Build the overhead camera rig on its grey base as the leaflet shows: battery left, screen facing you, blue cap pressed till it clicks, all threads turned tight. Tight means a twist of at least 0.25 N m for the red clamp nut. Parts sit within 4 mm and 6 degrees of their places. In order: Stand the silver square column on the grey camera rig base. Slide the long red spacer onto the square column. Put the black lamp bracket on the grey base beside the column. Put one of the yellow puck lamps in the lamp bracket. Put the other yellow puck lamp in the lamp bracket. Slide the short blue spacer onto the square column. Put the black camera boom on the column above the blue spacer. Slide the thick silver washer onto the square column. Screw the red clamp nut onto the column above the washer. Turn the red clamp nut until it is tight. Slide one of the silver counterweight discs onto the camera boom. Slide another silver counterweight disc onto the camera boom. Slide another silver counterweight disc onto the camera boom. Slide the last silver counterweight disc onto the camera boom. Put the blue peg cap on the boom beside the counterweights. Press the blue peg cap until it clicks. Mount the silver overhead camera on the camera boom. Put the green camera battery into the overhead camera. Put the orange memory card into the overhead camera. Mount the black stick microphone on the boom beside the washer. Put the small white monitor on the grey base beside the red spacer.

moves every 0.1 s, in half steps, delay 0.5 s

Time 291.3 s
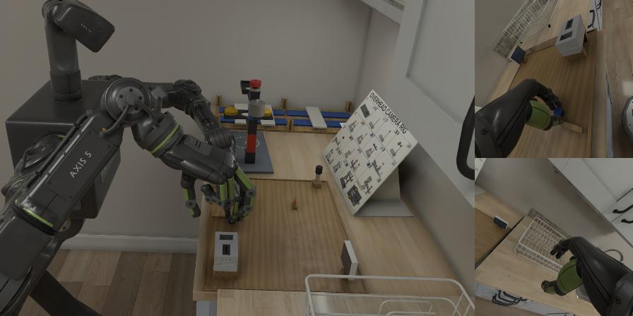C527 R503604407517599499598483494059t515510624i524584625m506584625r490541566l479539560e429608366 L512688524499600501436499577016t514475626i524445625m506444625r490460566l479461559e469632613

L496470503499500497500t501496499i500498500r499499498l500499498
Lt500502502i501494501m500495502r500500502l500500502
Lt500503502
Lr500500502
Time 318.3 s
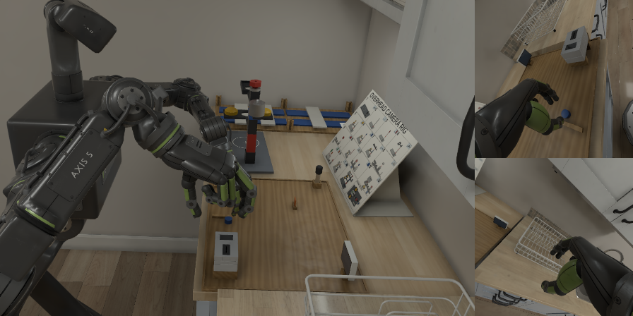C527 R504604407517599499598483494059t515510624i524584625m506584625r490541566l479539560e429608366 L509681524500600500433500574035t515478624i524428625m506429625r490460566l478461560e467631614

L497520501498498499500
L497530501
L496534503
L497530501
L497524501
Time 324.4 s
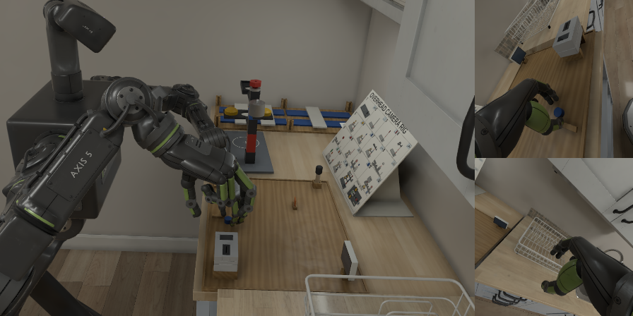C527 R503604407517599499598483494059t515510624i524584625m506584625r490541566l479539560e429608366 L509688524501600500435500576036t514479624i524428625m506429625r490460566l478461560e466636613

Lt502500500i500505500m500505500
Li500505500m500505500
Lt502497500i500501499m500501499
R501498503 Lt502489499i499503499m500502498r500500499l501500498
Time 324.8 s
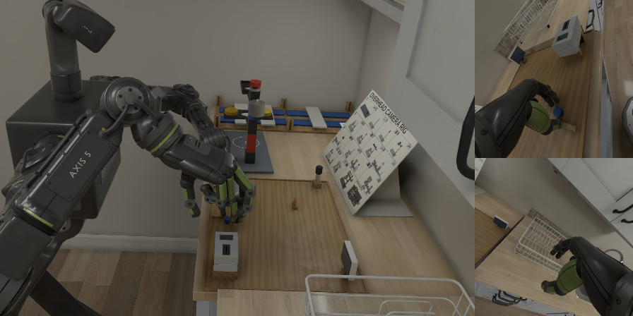C527 R503604407517599499598483494059t515510624i524584625m506584625r490541566l479539560e429608366 L509689524500600501435499576029t513478624i524434625m506435625r490460566l478461560e467636613

Lt503482497i499505498m500505497r500500497
Lt503477495i498508497m500507497l501500497
Li499506498m500506498r500500497
Lt502486497i499503499m500503499r500500497l500500498
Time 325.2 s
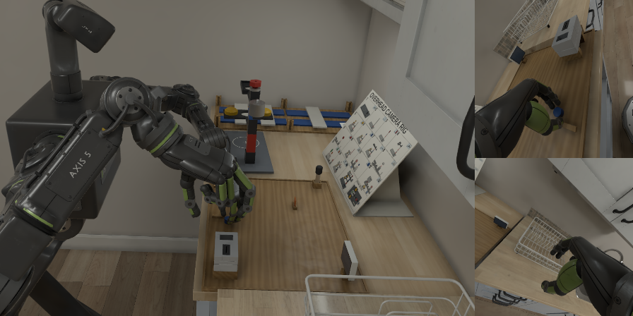C527 R503604406517599499598483494059t515510624i524584625m506584625r490541566l479539560e429608366 L509689524500600501435499576022t514479624i524442625m506442625r490460566l478461560e467636613

L501514503t502492499i500500501m500501500r500500497l500500498
L500498504t501495500i500499501m500500501r500499498l500500498
L499478506i500501500l500499499
L500462504
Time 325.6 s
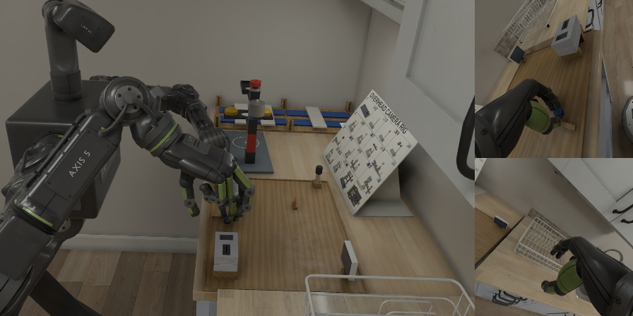C527 R503604407517599499598483494059t515510624i524584625m506584625r490541566l479539560e429608366 L509689524501600501435500576012t514473623i523446623m506445623r490460563l479460557e467636613

L499456502t501495499i500503499m500503499
L497470501t500495499i500503499m500503499
Lt500498501i501498501m500499501r500500506l500501505
L497496501t499500502
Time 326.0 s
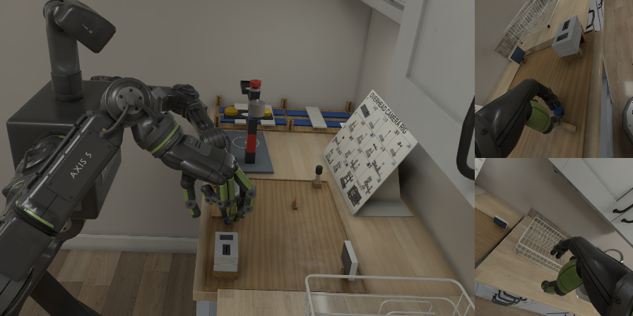C527 R504604406517599499598483494059t515510624i524584625m506584625r490541566l479539560e429608366 L509688524500600501435500576013t515472624i523443625m506444624r490460560l479460555e466636613

Lt499499501
hold
Lt500501500i500497500m500497500
Lt500507501i500491501m500491501
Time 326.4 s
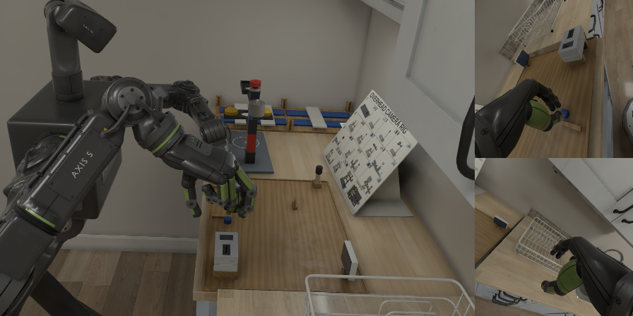C527 R504604407517599499598483494059t515510624i524584625m506584625r490541566l479539560e429608366 L509681524501600500435500576004t516465623i523446624m506446624r490460562l479460556e467633614

Lt500512500i500487500m500486500
Lt500511500i500488500m500487500
hold
Lm500497500
hold
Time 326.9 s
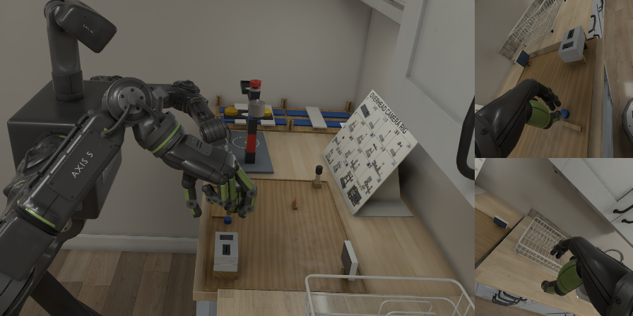C527 R504604407517599499598483494059t515510624i524584625m506584625r490541566l479539560e429608366 L509681524500600500435500576006t515465624i524443625m506444625r490459566l478460559e467633614

hold
L499486502500506500500
L497470501500512500500
L497484501500514500500
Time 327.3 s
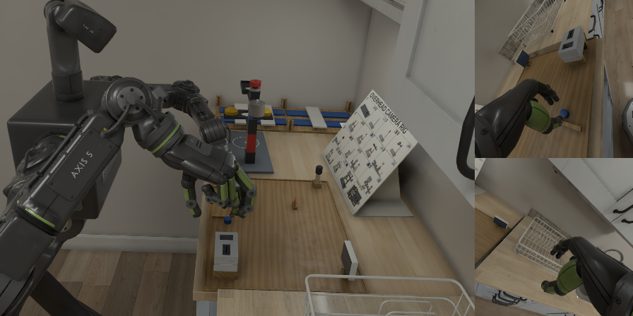C527 R504604407517599499598483494059t515510624i524584625m506584625r490541566l479539560e429608366 L509681524501600500435500576033t515477624i524429625m506429625r490459566l478460559e467633614

L496514503500510500500
L498522503499506502500
L499510502
hold
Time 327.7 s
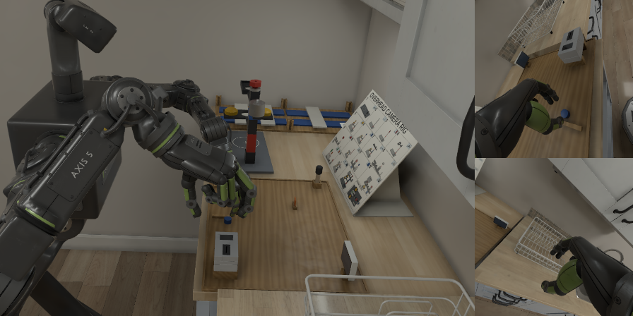C527 R504604407517599499598483494059t515510624i524584625m506584625r490541566l479539560e429608366 L509679524501600500437500578035t515478624i524428625m506428625r490459566l478460559e467632614

hold
hold
hold
L497512501
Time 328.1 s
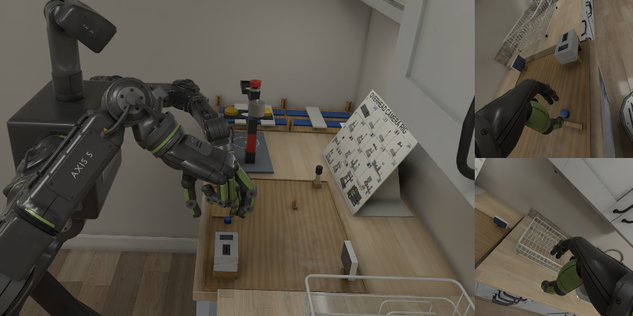C527 R504604407517599499598483494059t515510624i524584625m506584625r490541566l479539560e429608366 L509681524500600500442500582035t515478624i524428625m506428625r490459566l478460559e467632614

L497526501
L497534501
L497534501499500497500
L499530502
L499522502
L498522503t500494500i500505500m500505500
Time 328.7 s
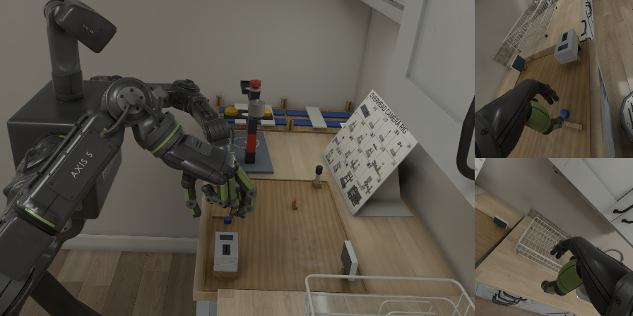C527 R504604407517599499598483494059t515510624i524584625m506584625r490541566l479539560e429608366 L509683524500600500442500582035t515478624i524428625m506428625r490459566l478460559e467633614

Lt500495500
Li500505500m500505500
Lt501495500i500505500m500505500
Li500505500m500505500
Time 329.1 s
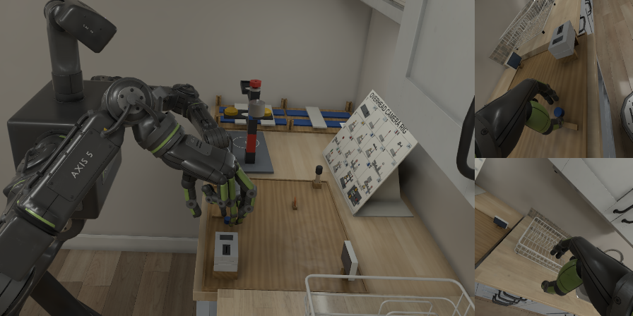C527 R504604407517599499598483494059t515510624i524584625m506584625r490541566l479539560e429608366 L509688524501600500442501582035t515479624i524428625m506428625r490459566l478460559e466636614

Li500505500m500505500
Lt501500500i500506500m500505500
Li500506500m500505500
Lt501498500i500501500m500501500
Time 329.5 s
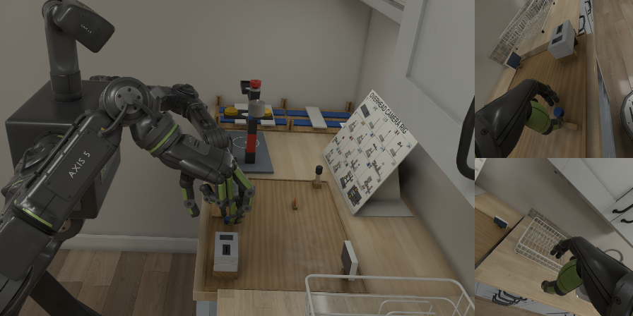C527 R503604407517599499598483494059t515510624i524584625m506584625r490541566l479539560e429608366 L509688524501600501442500582030t514478624i524433625m506433625r490459566l478460559e466636613

Lt501492500i499502499m500502499r500500499l501500499
R501498503 Lt501484498i499505498m500504498r500500497l501500498
Lt502477495i498508497m499508496l501500497
Lt502477494i499507497m499507497r500500497
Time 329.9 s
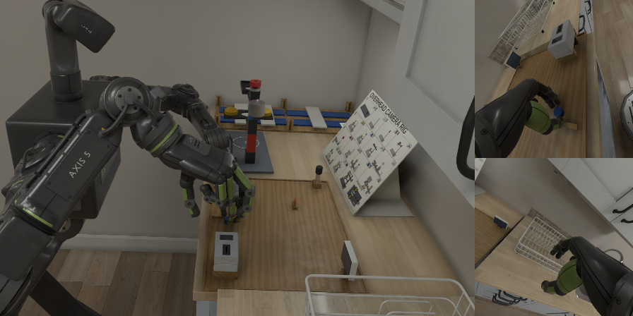C527 R503604407517599499598483494059t515510624i524584625m506584625r490541566l479539560e429608366 L509689524500600501442500582023t514478624i524440626m506439625r490459566l478460559e466636613

Lt502482496i499503499m500503499r500500497l500500498
L500516500t501490498i500500501m500501500l500500498
L500500500t501494500i500498501m500500501r499499498
L499480502l500499499
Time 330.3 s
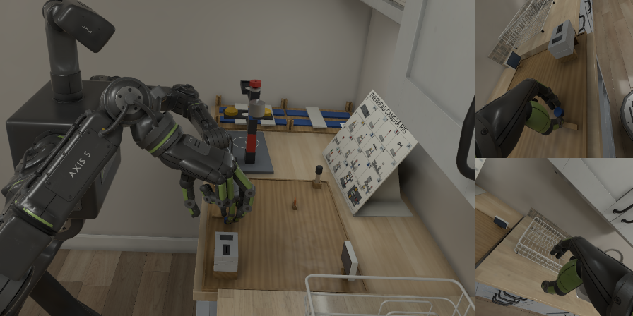C527 R503604407517599499598483494059t515510624i524584625m506584625r490541566l479539560e429608366 L509689524500600501442499582019t514477624i523444625m506443624r490459565l479460558e467636613

L501464503m500501500r500499500
L498456503t500495499i500502500m500503499r500500501l500500501
L496470503t500495499m500503499l500500501
L496488500500500500500t499498501i501498501m501498501r500501506l500501505
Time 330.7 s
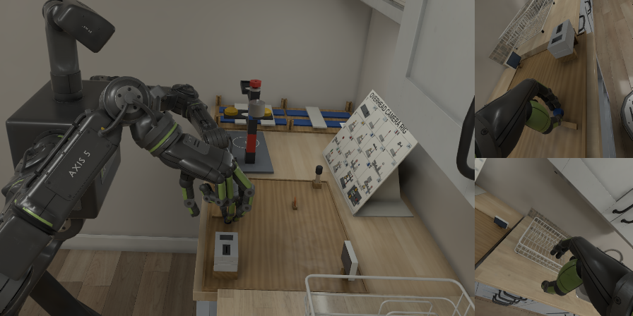C527 R503604407517599499598483494059t515510624i524584625m506584625r490541566l479539560e429608366 L509689524501600500442500582012t515473623i523447624m506445623r491460561l479460555e466636613

Lr500501505
L499498502t500499502
Lt500498500i500501500m500501500
L497498501t500500499i500499500m500499500
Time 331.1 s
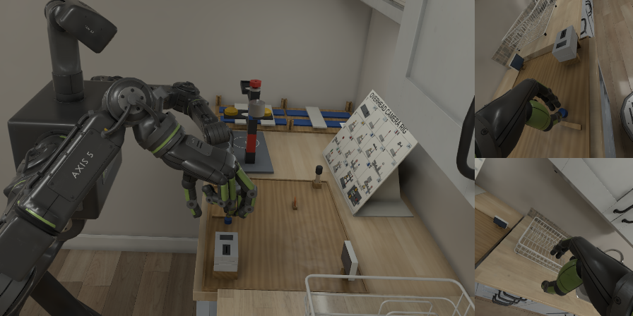C527 R504604406516599499598483494059t515510624i524584625m506584625r490541566l479539560e429608366 L509682524501600500442501582004t515466623i523447624m506446624r490459561l478460555e466633614

Lt500507499i500492500m500492500
Lt500514500i500486500m500485500
Lt500513500i500486500m500486500
hold
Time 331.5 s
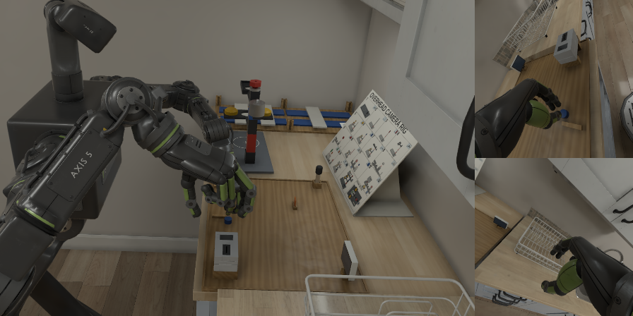C527 R504604406517599499598483494059t515510624i524584625m506584625r490541566l479539560e429608366 L509681524500600500442500582005t515464625i524444625m507444625r490460566l478461560e467633614

Lt500503500
hold
hold
L499492502500492500500
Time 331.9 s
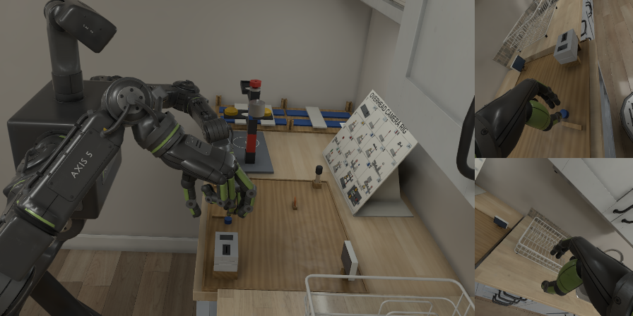C527 R503604407517599499598483494059t515510624i524584625m506584625r490541566l479539560e429608366 L509681524501600500442500582024t515473624i524435625m507433625r490460566l478461560e467633614

L499484502500482500500
L497484501500474500500
L497488501500468500500
L499492502500466500500
